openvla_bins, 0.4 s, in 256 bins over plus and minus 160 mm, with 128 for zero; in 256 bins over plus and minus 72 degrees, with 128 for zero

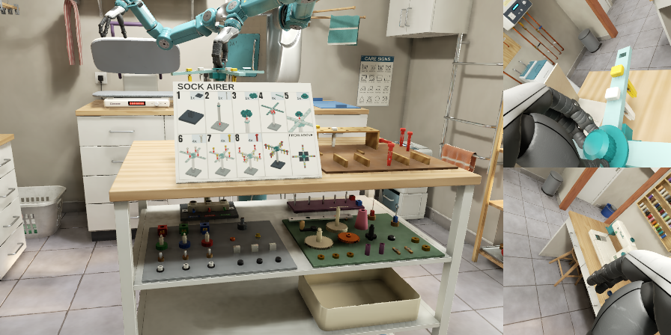R -655 -633 1824, -2 96 27, -59 21 -78, 96, tips 15 -12 123, 21 106 124, 4 106 125. L -112 -386 1424, -3 96 28, 36 -25 90, 24, tips 15 -28 124, 24 -69 125, 6 -66 124. Base. Camera 1208, 2 -96 -27

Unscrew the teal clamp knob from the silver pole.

128 128 128 128 128 128 255 128 128 128 128 128 128 128 128 128 128 128 128 130 49 105 24 128 128 128 128 128 128 128 128 128 128 128 128
